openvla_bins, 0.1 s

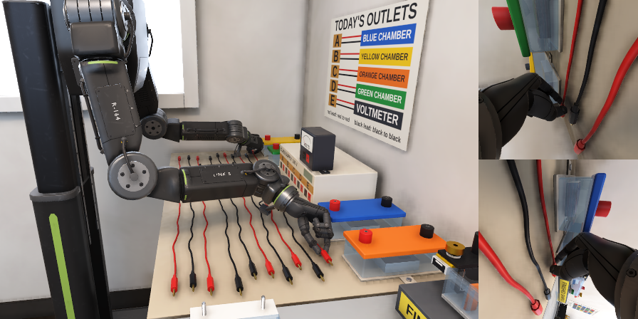R 176 191 716, 15 84 -53, 99 -8 15, 0, tips 12 31 104, 13 48 105, 5 37 57, -8 34 51, -18 34 46. L 60 -32 1428, -10 39 92, -99 7 -14, 0, tips 13 -31 104, 14 -47 105, 5 -37 58, -8 -34 52, -18 -33 47. Base. Camera 410, 0 -95 -30

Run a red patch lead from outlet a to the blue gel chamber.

128 128 128 128 128 128 0 128 128 128 128 128 128 128 128 128 128 129 127 128 128 128 128 128 128 128 128 128 2 128 128 128 128 128 128 128 128 128 128 128 128 128 128 128 128 128 128
